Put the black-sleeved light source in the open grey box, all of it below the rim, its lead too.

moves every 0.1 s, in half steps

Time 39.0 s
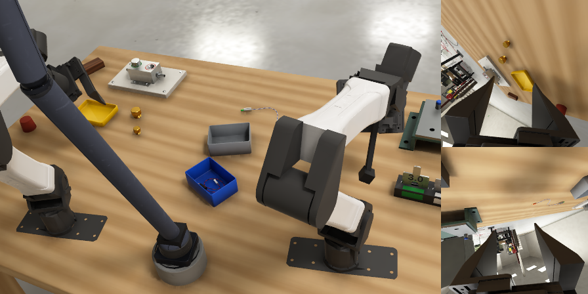C542 R549680455494565576401489502075 L397679494525577559412544480075

hold
R487490494499498502500
R469476485497496500460
R428466477493488503460
R381458470490476503460
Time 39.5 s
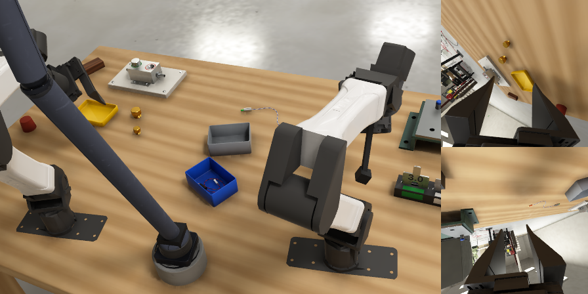C542 R544678455490566575401489497034 L397679494525577559412544480075

R346454472489468505476
R329460479489464505500
R319474490489464505500
R313484508492464504500
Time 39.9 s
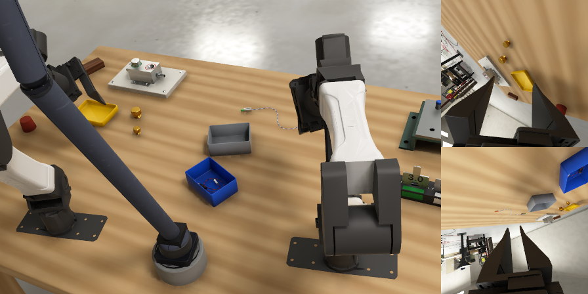C542 R515673452467567566406486467021 L397679494525577559412544480075

R310494516493462503500
R308500519497458500500
R306508518500448497500
R307524513499436494500
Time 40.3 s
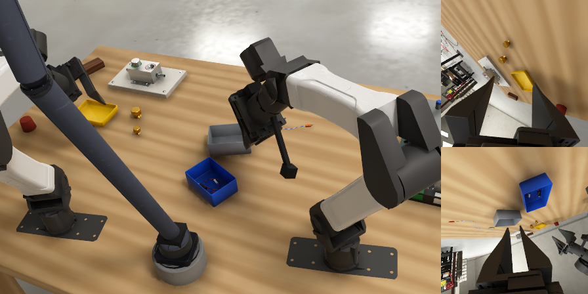C542 R486678449452574547420485442021 L397679494525577559412544480075

R327534513500432493500
R354542517500432493500
R400550513500450493500
R448560508499476494500
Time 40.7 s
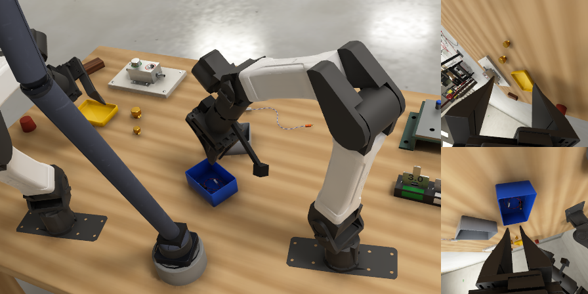C542 R468687450447580528437486423021 L397679494525577559412544480075

R482556502500494497500
R497542498500502497500
R505536493498502496500
hold
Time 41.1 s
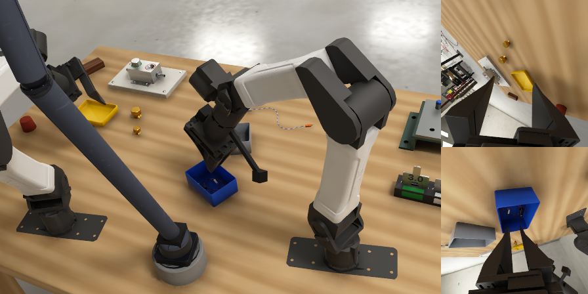C542 R467692449448581527438486423021 L397679494525577559412544480075

hold
R496516499
R483516500501502506500
R470520501503504510500
R457532499504504512500
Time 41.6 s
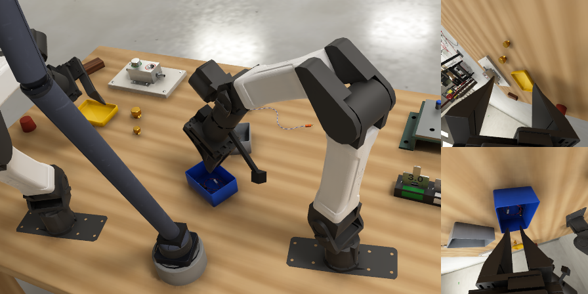C542 R466692449447580528438486423021 L397679494525577559412544480075

R452546495502504511500
R461552497500502507500
R474552499499502502500
R487542501498504499500
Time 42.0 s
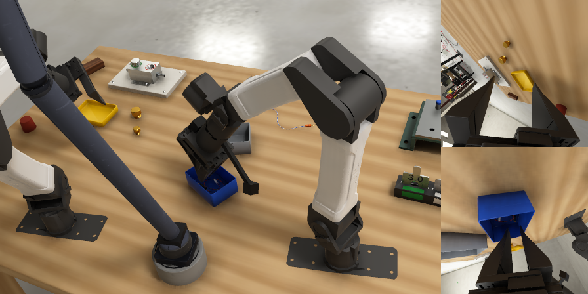C542 R461698448444578527440483422021 L397679494525577559412544480075

R496532499498504496500
hold
hold
hold
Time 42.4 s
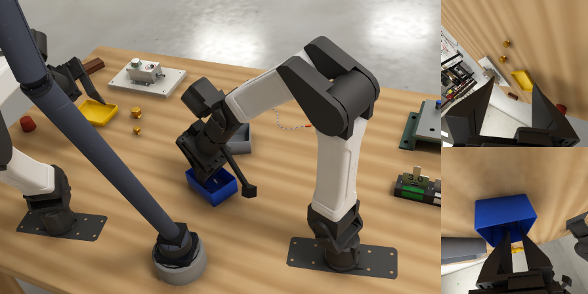C542 R460700448445579527439483423021 L397679494525577559412544480075

hold
R496522499501504498500
R490526500503504500500
R490534500
R492538497
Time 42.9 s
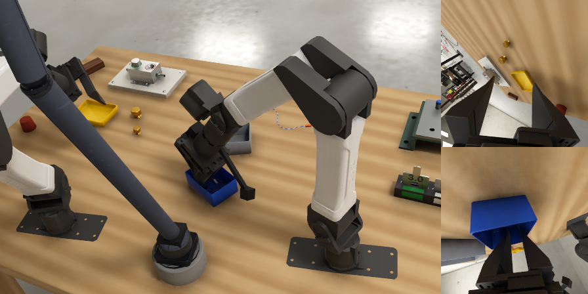C542 R459701448444578527439484422021 L397679494525577559412544480075

R497536498500504497500
R500530497500502497479
R502526497
R503522495498502499500
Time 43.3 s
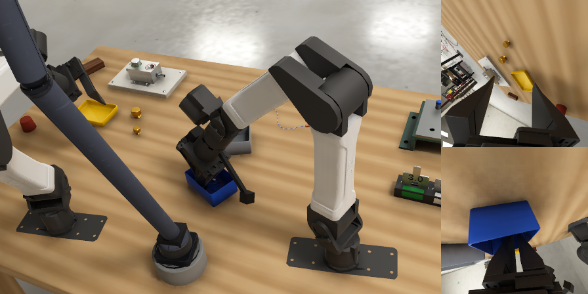C542 R459703448444578528439484422008 L397679494525577559412544480075

R506524495
hold
hold
R509524491496502495500
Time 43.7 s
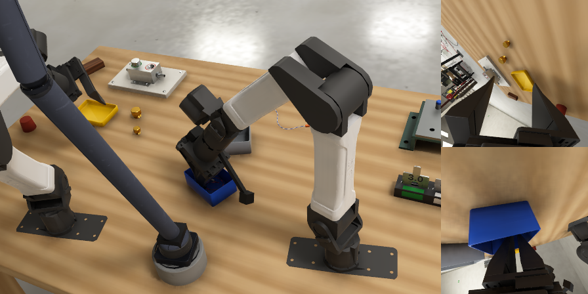C542 R459703448444578528439484422008 L397679494525577559412544480075

hold
hold
hold
hold
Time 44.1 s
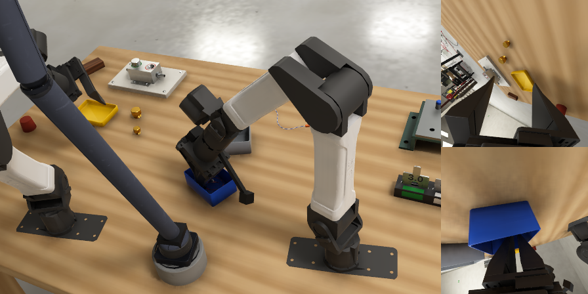C542 R459703448444578528439484422008 L397679494525577559412544480075

hold
R512490496497500498500
R517456500497496498500
R527428497496492495500
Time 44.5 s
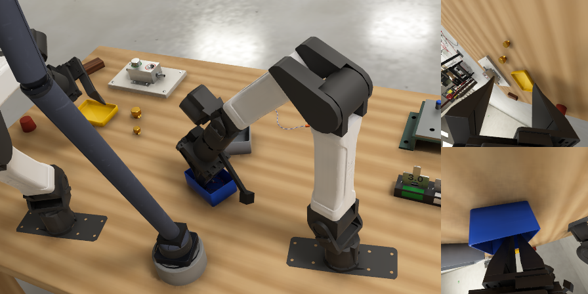C542 R460703448445579527439484423008 L397679494525577559412544480075

R534400490494482491500
R533378494495454489500
R537376497493422485500
R542386517493396493500
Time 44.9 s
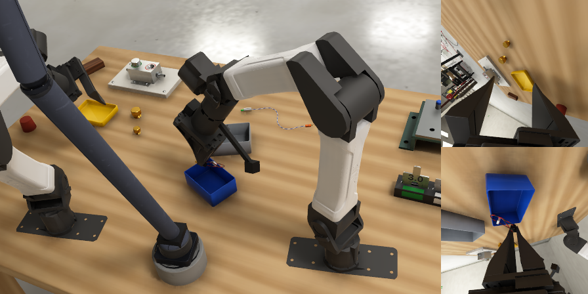C542 R462688451443579522447486416008 L397679494525577559412544480075

R549402542496382502500
R555444568495382511500
R557482582496390519500
R547510582496406524500
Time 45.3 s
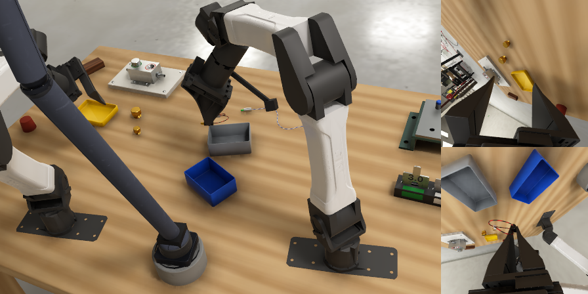C542 R469674469437578496494490401008 L397679494525577559412544480075

R534528573497426525500
R519542545
R509550521496468512500
R503544507498484506500
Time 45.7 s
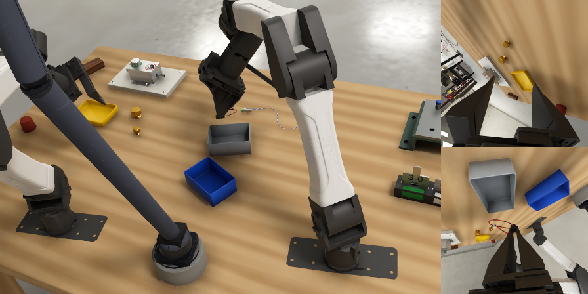C542 R473681478435574481517490402008 L397679494525577559412544480075

R494532508499494504500
hold
R494524505
hold
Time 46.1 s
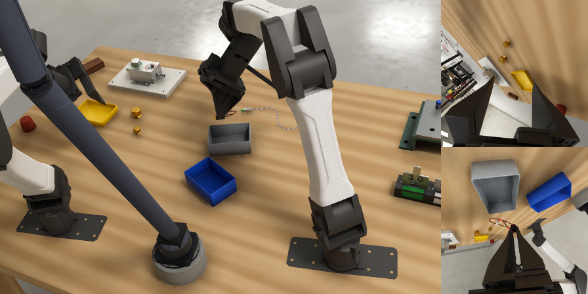C542 R473681479435573482518491402008 L397679494525577559412544480075

hold
R494522501496500502500
hold
R494524501
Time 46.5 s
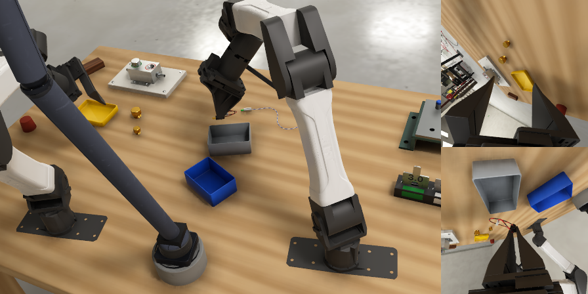C542 R473681479434573482518492402008 L397679494525577559412544480075

R494534505499500502500
R493548510502500501500
R498572516504500498500
R501592520505500496500
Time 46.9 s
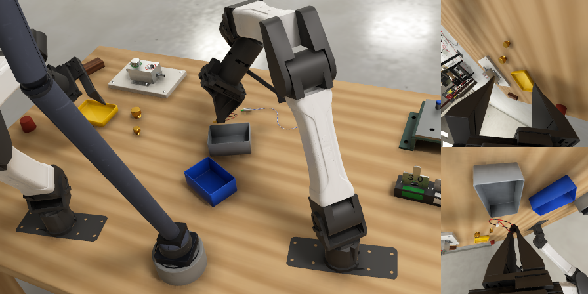C542 R473685479434573482518493402008 L397679494525577559412544480075

R500600514
R497604508502502494500
R499598502
R499586502501502496500
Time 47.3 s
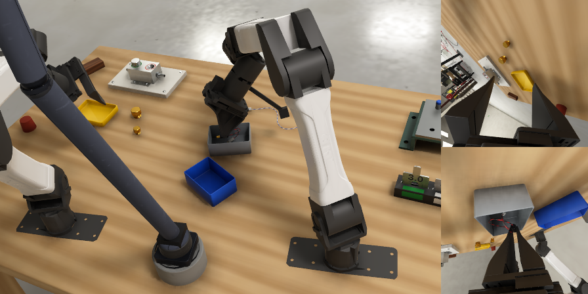C542 R473696479435574482518492402008 L397679494525577559412544480075

R498570499499500494500
R498558499498500496500
R500546497496500495500
R502540494496500495510
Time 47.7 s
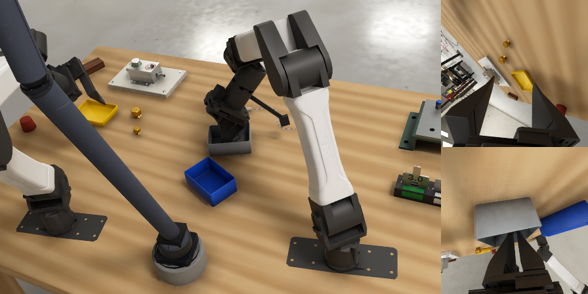C542 R473702479435574482518492402008 L397679494525577559412544480075

R501536491
R501534491495500494500
hold
hold
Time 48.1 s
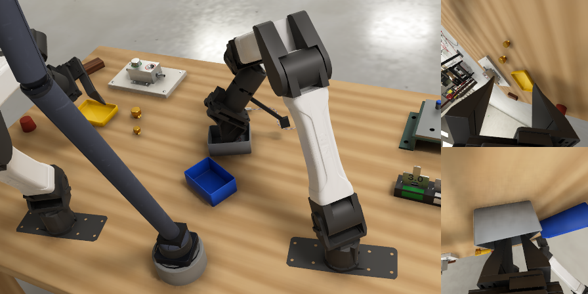C542 R473703479436574482518492402018 L397679494525577559412544480075

hold
hold
hold
hold
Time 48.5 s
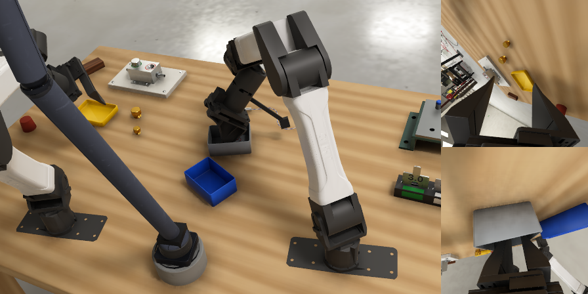C542 R473703479436574482518491402018 L397679494525577559412544480075

hold
hold
hold
R505488493498500496500
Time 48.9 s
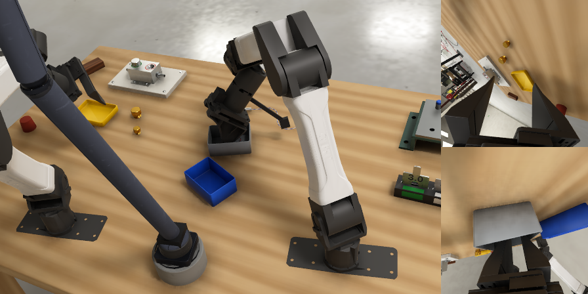C542 R473703479436574482518491402018 L397679494525577559412544480075

R510452492500498497500
R515424489
R519398487498496499500
R520374492503496510500
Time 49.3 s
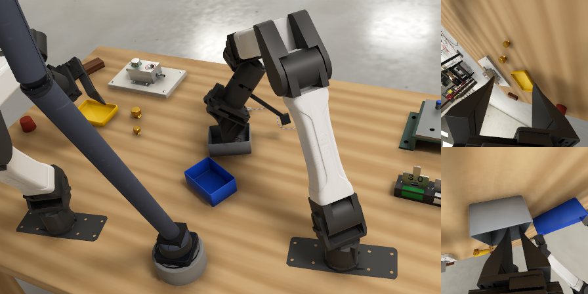C542 R474700477437575479518488402018 L397679494525577559412544480075

R523360495503494520500
R536356498504496525500
R544360504506498526540
R536382511509498521540
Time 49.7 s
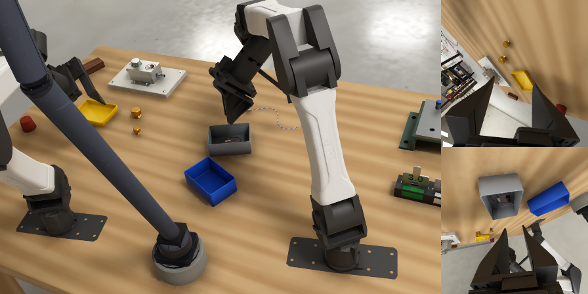C542 R479682480431570481519492402042 L397679494525577559412544480075

R522408513513500516540
R507434507512498511522
R499454502
hold
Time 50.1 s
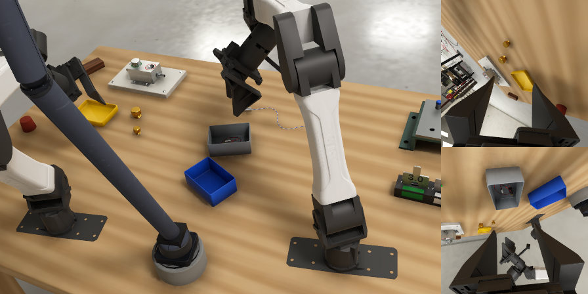C542 R481676482429568483519495402075 L397679494525577559412544480075

hold
hold
hold
hold
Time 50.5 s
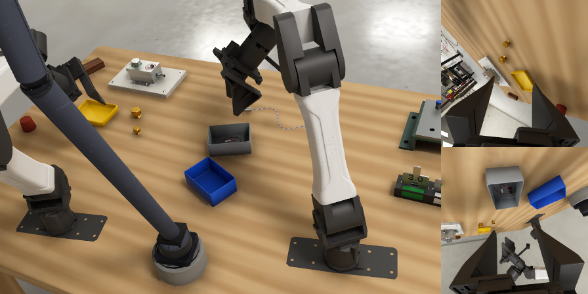C542 R481676482429568483519495402075 L397679494525577559412544480075

R497468500
hold
hold
hold
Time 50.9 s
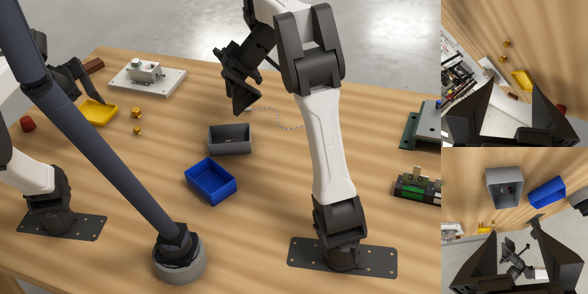C542 R481676482429568483519495402075 L397679494525577559412544480075

done
